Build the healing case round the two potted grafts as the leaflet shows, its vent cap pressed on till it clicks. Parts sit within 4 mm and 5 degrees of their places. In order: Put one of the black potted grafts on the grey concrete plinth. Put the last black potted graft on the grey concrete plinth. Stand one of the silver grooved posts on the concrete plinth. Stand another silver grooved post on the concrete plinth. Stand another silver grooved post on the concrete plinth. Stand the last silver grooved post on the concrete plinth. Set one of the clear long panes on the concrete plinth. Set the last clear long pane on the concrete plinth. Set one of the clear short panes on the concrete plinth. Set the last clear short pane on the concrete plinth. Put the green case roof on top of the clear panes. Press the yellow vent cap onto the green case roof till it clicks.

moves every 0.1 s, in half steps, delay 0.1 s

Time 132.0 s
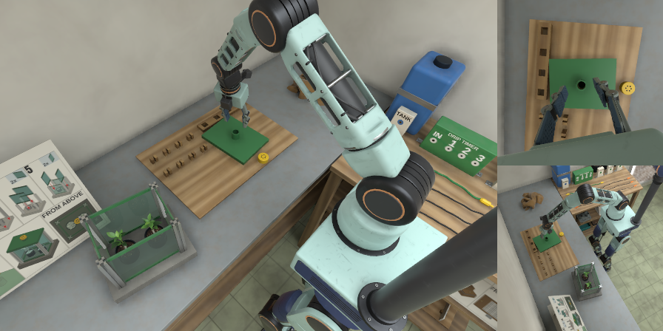C551 R500687453511596525592500461062e518559378

R500520500502500500500
R500542500
R500560500
R500562502
R500552500
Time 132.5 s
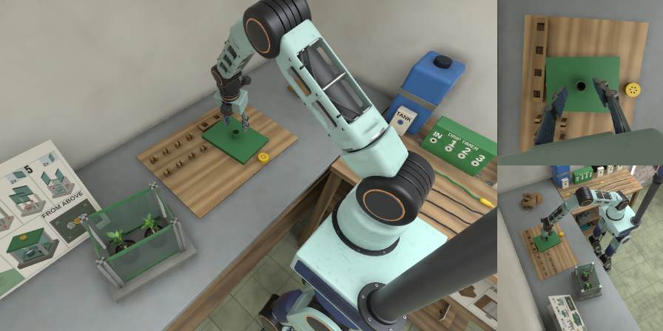C551 R500697453511596525592500461062e515567381

R498536500502500502500
R500518498
hold
hold
R500498500500500500460
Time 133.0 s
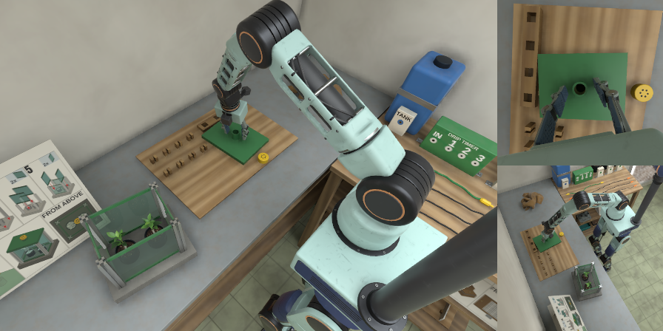C551 R500704453511596526592501461062e513570382

R500500500500500500460
R500500500500500500460
R500500500500500500466
hold
hold
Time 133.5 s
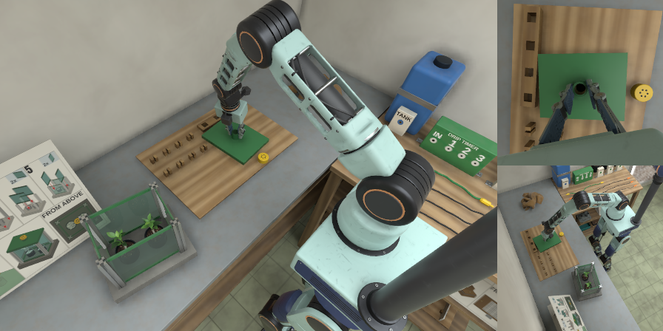C551 R500704453511596526592501461030e513570382

hold
hold
hold
hold
R500478500
R498456500
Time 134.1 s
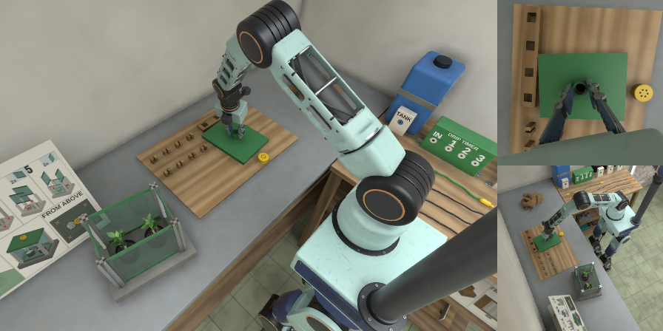C551 R500702453511596526592500461030e514569381

R495434494500498500500
R492426485500494500500
R478430460500488500500
R463438433500480498500
R456446420500476498500
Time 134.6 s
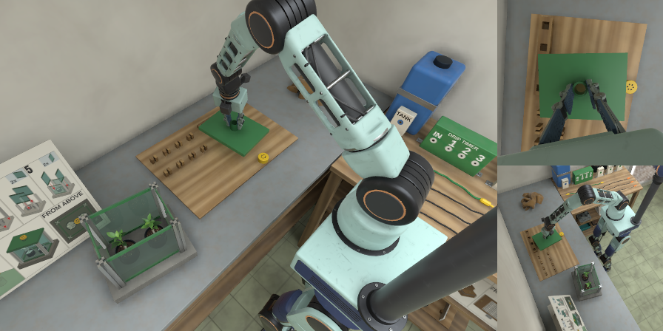C551 R496686447508596527594501467030e517554371

R456446420498474498500
R456446422498474500500e523450449
R454444420498474500500
R456444420500474500500
R456444420500474498500
